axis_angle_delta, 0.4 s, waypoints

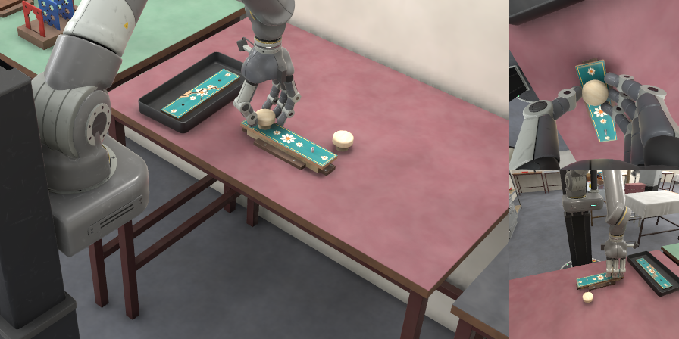R 638 86 868, 0 0 -100, 98 -22 0, 42, tips 0 -32 176, 30 26 177, 0 33 179, -30 25 177. Base. Camera -555 -960 1988, 58 52 -63, 69 -73 3

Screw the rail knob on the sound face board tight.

position: 0.1 0.1 0.0; rotation: 0.00 0.00 -1.00 52.3; gripper: 2.7; thumb: 0.0 0.4 -0.1; index: 0.0 0.1 0.0; middle: 0.0 -1.0 -0.2; ring: 0.0 0.1 0.0
base: 0.0 0.0 0.0
